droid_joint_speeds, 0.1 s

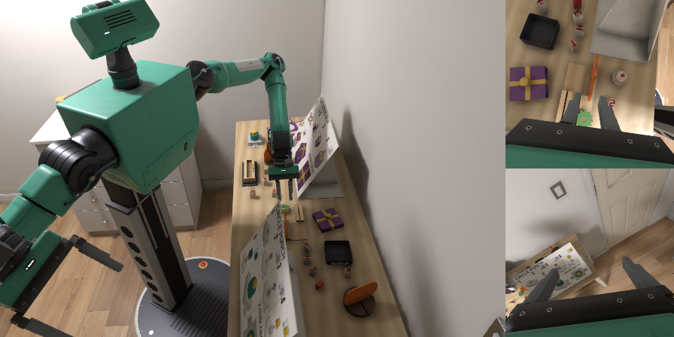R joints -11 69 58 128 -87 91 20, 423 -474 550, 71 24 -67, 18 -97 -15, 110. L joints 43 74 -82 129 -126 41 2, 401 251 128, 26 -42 -87, -86 -52 0, 30. Torso joints 798. Base. Camera 817 -586 1034, -42 65 -63, 87 49 -8

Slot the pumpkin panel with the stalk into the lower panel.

[0.00, 0.00, 0.01, 0.00, 0.00, 0.01, 0.00, 0.00, -0.01, 0.02, 0.00, 0.01, -0.02, -0.01, 0.01, 0.72, 0.000, 0.000, 0.000, 0.00]
